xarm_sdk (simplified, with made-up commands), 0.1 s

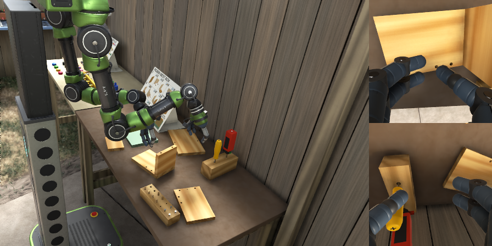R 510 -363 1064, 22 18 -96, -18 97 14, 55, tips 0 -37 145, 12 35 147, -12 35 146. L 343 -207 972, 8 -21 -97, 7 -97 22, 13, tips 0 16 145, 12 -14 147, -12 -14 147. Base. Camera -260 -1284 1781, 52 70 -48, 83 -54 11
right.set_servo_cartesian([509.8, -363.0, 1063.7, 171.5, 14.5, -171.8])
right.set_gripper_position(369)
right.move_thumb(0.0, -36.8, 145.1)
right.move_index(11.5, 35.1, 146.6)
right.move_middle(-11.5, 35.1, 146.3)
left.set_servo_cartesian([342.5, -206.5, 971.6, 167.3, -3.7, 4.9])
left.set_gripper_position(85)
left.move_thumb(0.0, 15.5, 145.5)
left.move_index(11.5, -14.1, 146.6)
left.move_middle(-11.5, -14.2, 146.6)
base.move(0.0, 0.0, 0.0)

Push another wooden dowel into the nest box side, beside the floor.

right.set_servo_cartesian([511.5, -360.6, 1063.8, 171.6, 14.4, -171.8])
right.set_gripper_position(373)
right.move_thumb(0.0, -37.1, 145.2)
right.move_index(11.5, 34.7, 146.7)
right.move_middle(-11.5, 34.9, 146.3)
left.set_servo_cartesian([344.0, -204.2, 971.4, 167.3, -3.7, 4.9])
left.set_gripper_position(88)
left.move_thumb(0.0, 15.6, 145.8)
left.move_index(11.5, -14.5, 146.8)
left.move_middle(-11.5, -14.5, 146.7)
base.move(-11.7, -7.8, -1.7)
